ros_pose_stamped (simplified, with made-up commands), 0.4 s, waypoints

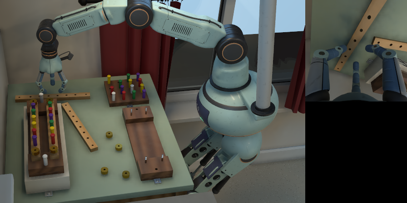R 644 -124 67, 0 0 -100, 6 100 0, 54, tips 0 -35 147, 30 18 147, -30 17 146. Base. Camera 659 1476 1155, -21 -78 -59, -97 22 5
pose: {position: {x: 0.6440, y: -0.1244, z: 0.0666}, orientation: {x: -0.030, y: -1.000, z: -0.002, w: 0.002}}
gripper: {position: 0.0537}
thumb: {thumb_x: 0.0000, thumb_y: -0.0349, thumb_z: 0.1467}
index: {index_x: 0.0299, index_y: 0.0175, index_z: 0.1470}
middle: {middle_x: -0.0305, middle_y: 0.0172, middle_z: 0.1463}
base: {forward: 0.0000, left: 0.0000, turn_left: 0.000}

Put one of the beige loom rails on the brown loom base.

pose: {position: {x: 0.6440, y: -0.1339, z: 0.0477}, orientation: {x: -0.040, y: -0.999, z: 0.002, w: 0.000}}
gripper: {position: 0.0541}
thumb: {thumb_x: 0.0000, thumb_y: -0.0345, thumb_z: 0.1467}
index: {index_x: 0.0301, index_y: 0.0178, index_z: 0.1471}
middle: {middle_x: -0.0301, middle_y: 0.0178, middle_z: 0.1471}
base: {forward: -0.0002, left: 0.0000, turn_left: 0.000}
